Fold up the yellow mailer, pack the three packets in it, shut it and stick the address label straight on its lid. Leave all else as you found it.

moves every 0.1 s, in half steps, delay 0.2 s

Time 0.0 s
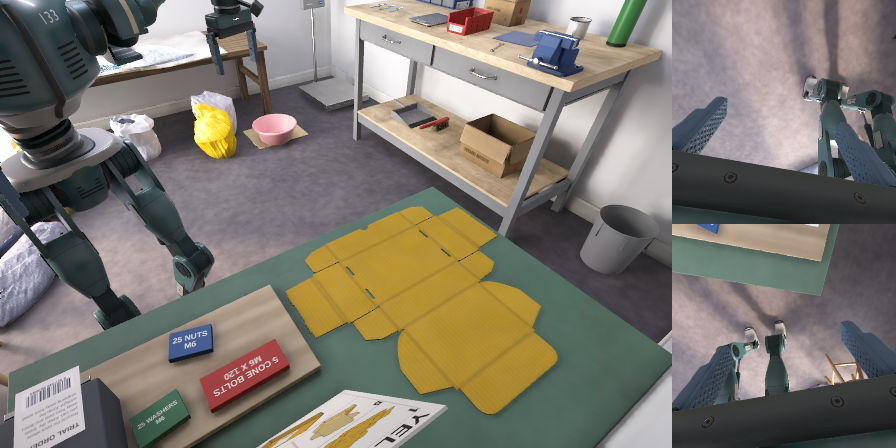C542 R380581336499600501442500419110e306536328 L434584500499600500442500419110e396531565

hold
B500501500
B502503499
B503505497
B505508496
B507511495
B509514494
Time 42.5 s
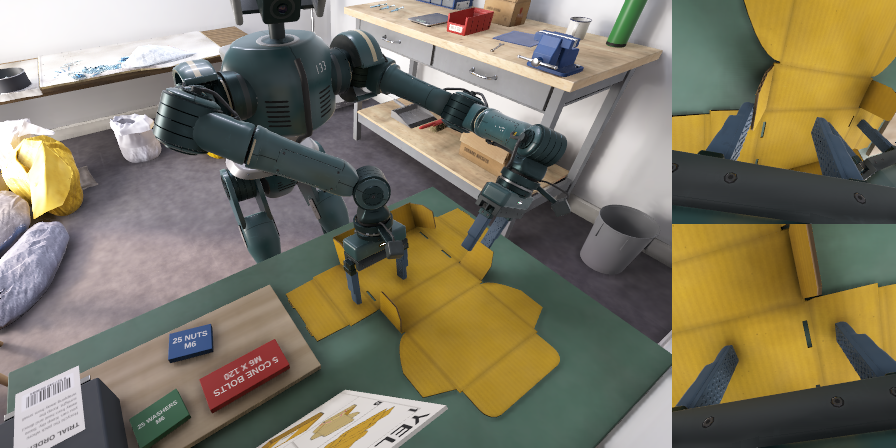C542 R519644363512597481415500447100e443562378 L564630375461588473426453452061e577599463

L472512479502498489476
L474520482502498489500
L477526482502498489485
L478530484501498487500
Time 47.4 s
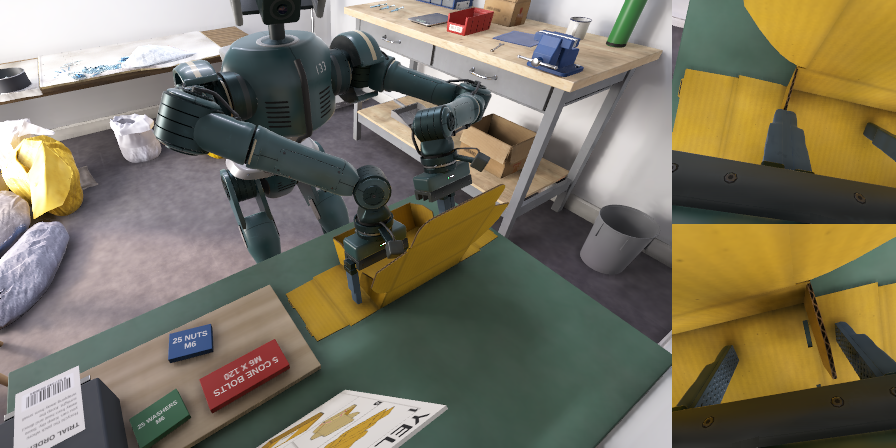C542 R519644363512597480415500447100e443562378 L555630389524590463416500446000e583597471

hold
R481488504484500492460 L502516499
R460466507469500481460e444446504 L500522503
R458454506462500476460e431454501
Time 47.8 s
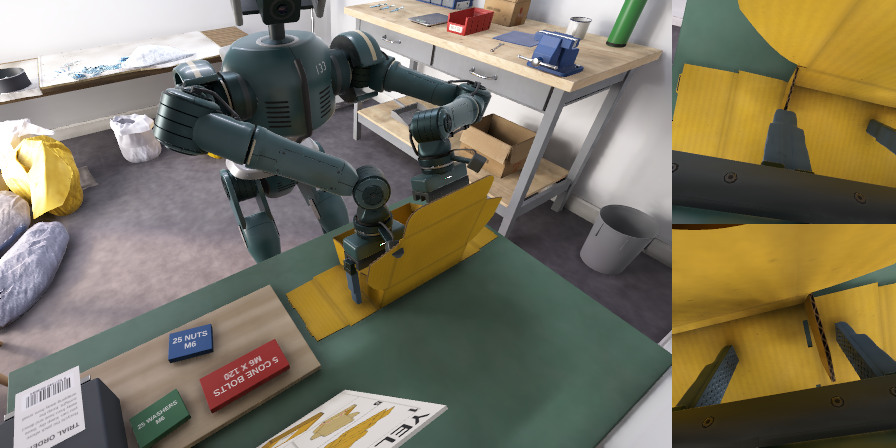C542 R518644364514596476415499447097e441560378 L555631389523590463416500446000e583597472

R465466506462500476460e441486494
R478494501462500476460e462516486
R489516498463500477460
R501522494477500485460
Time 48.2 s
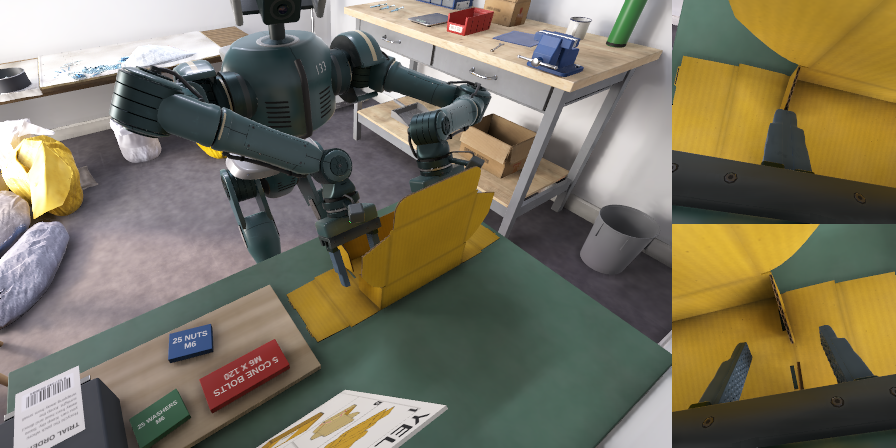C542 R510637365529584453415500447066e430554378 L555632390524590463416500446000e584598472

R509518488491500494460
R513514478
R519512471500500500475
R519518469
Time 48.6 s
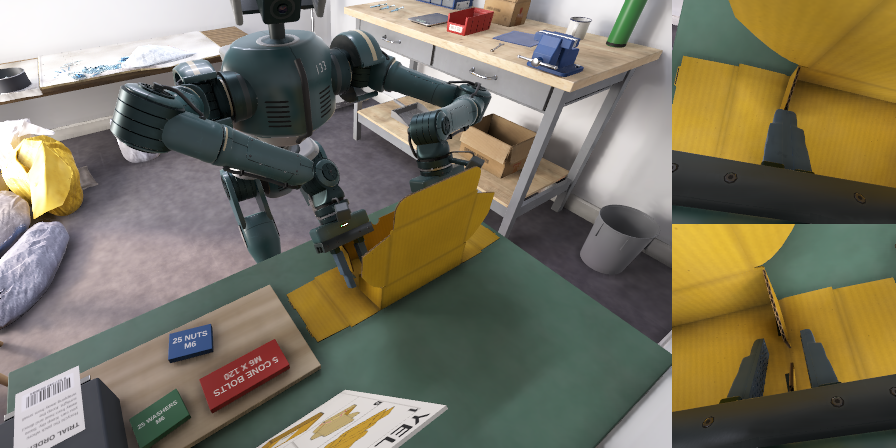C542 R511640363536573442415500447030e430559376 L555632390524590463416500446000e584598472

R519520471e507526492
R512518479e497532490
R504510489e494524492
R501506494
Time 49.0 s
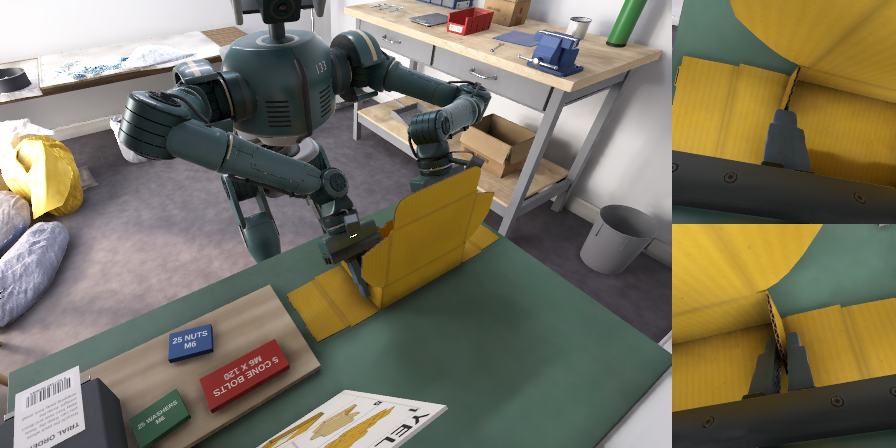C542 R515642357536574443415500447008e431564375 L555632390524590463416500446000e584598472

R499506496497498500492
hold
R499506496500500500500
R499506496
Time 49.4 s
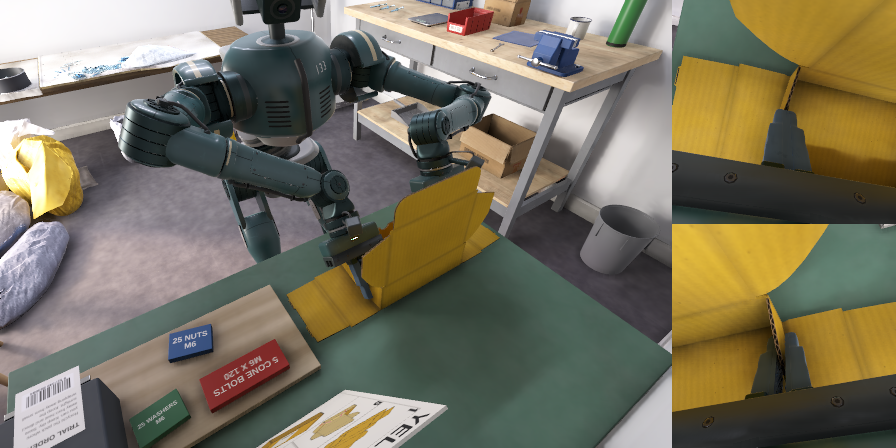C542 R515642357536573443416500446003e431565374 L555632390524590463416500446000e584598472

L503504500504500502540
L509474513514502512540
L523446531524502522540
L549458546526502525540
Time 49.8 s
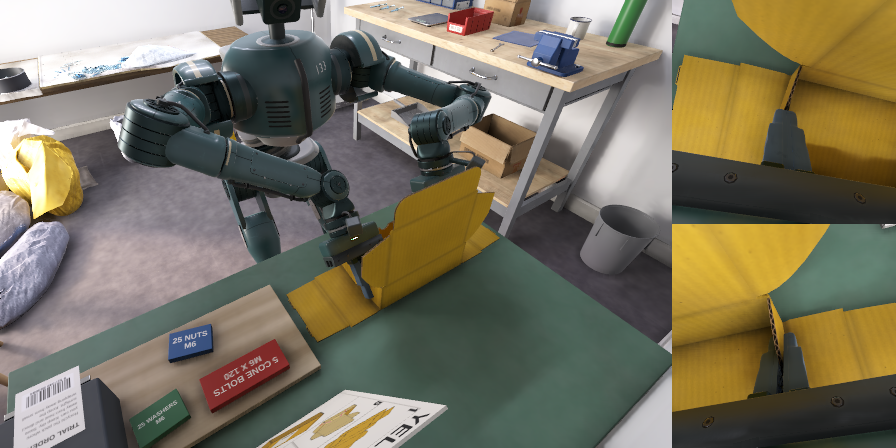C542 R515642357536574443415500447002e431565374 L556631391520592467416499446008e584597473

L572498554526502525540
L579532556528500524535
L570552551525500521500
L547570537521502512500
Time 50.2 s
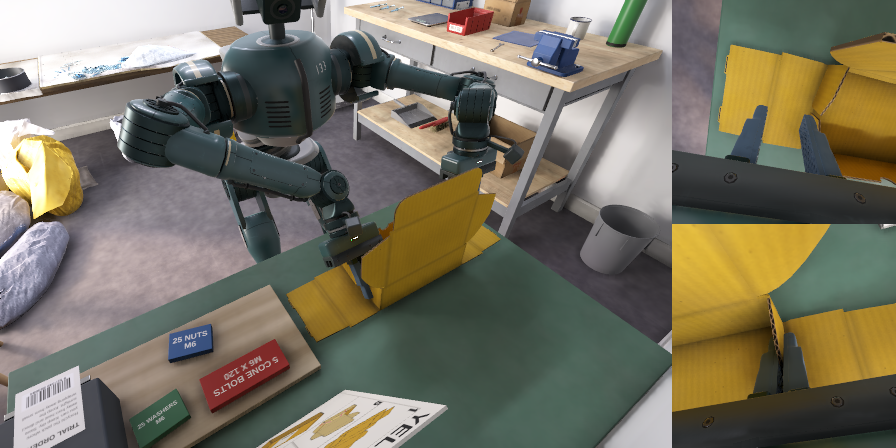C542 R515642357536574443415500447002e431565374 L567627401504598483415495447039e587594478

L527578523515502507500
L510566510508500501500
L502546503
L499524498
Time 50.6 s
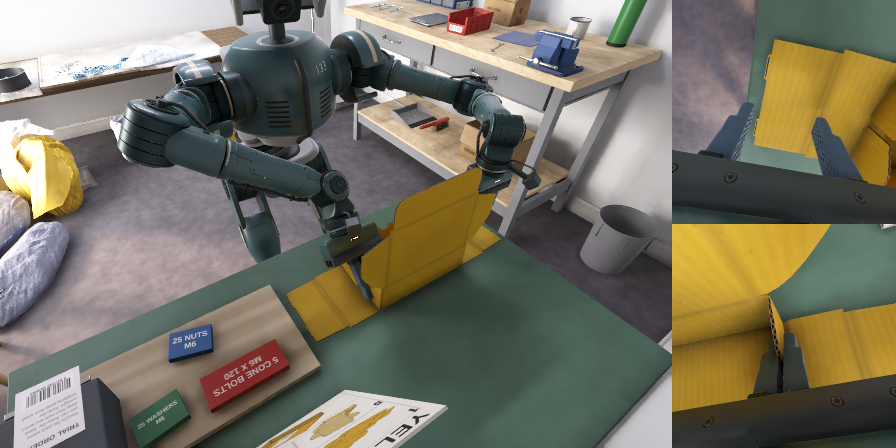C542 R515642357536574443415500447002e431565374 L576641408495600497416495447061e589598483

hold
hold
L497506485498502504500
L494504475496504505500
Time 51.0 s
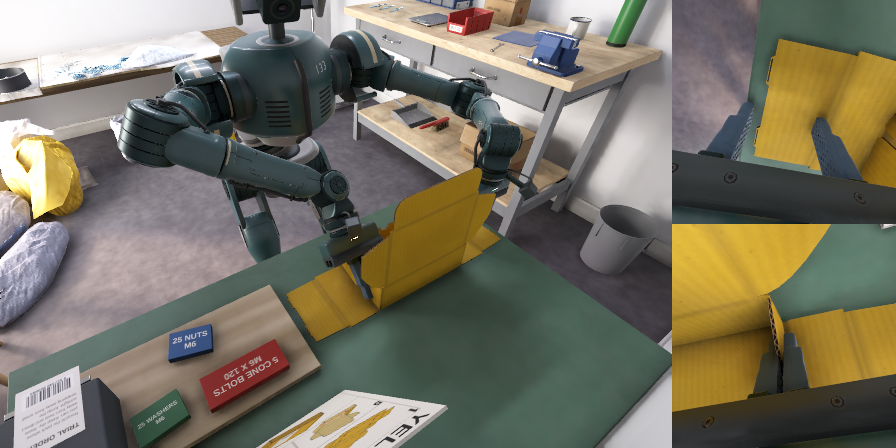C542 R515642357536574443415500447002e431565374 L576645408496600498416496447060e588600484

L491504474
L490504483
L492498489
L493492490
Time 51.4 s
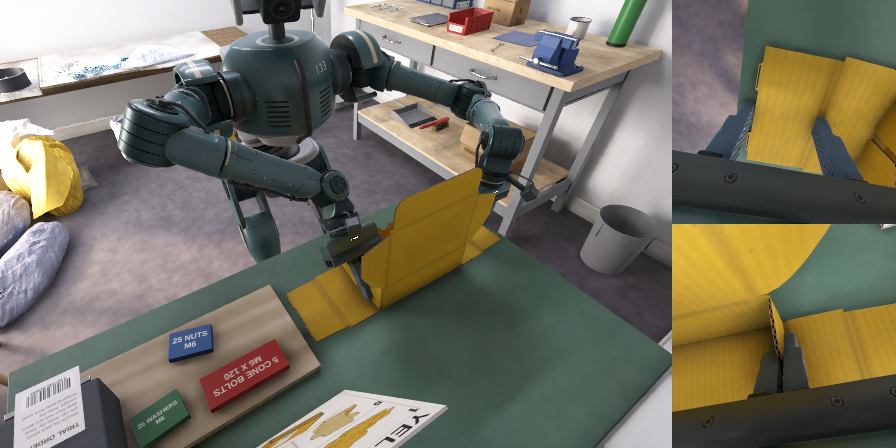C542 R515642357536574443415500447002e431565374 L575644405495600497415494447061e587600481

L491486492
L492482493
L490478493
L488474491
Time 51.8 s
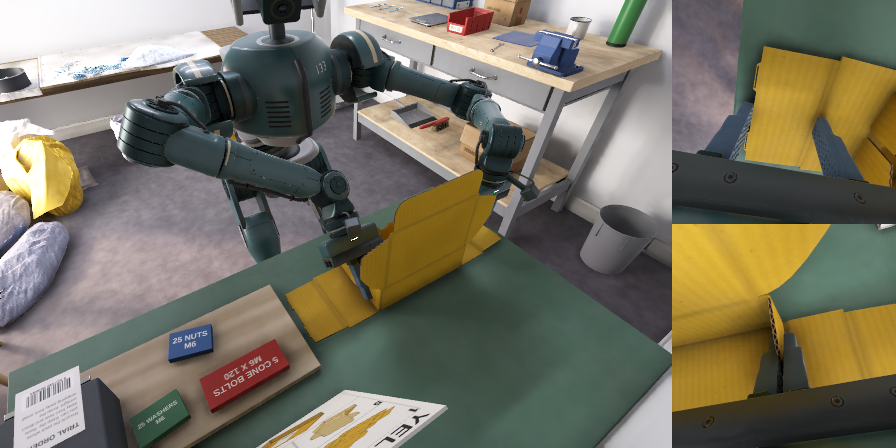C542 R514642356535574443415500447002e430564374 L574643404495600497415494448062e587600480

L484472489
L483472487
L479474485
L475474483
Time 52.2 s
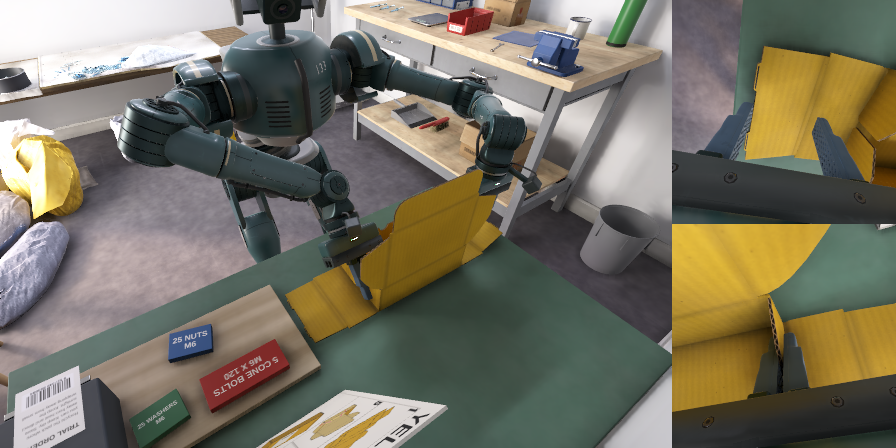C542 R514642356535574442415500447002e430564374 L573637404495600497415495448062e587597479

L471476481
L469478478
L466484478
L465488476
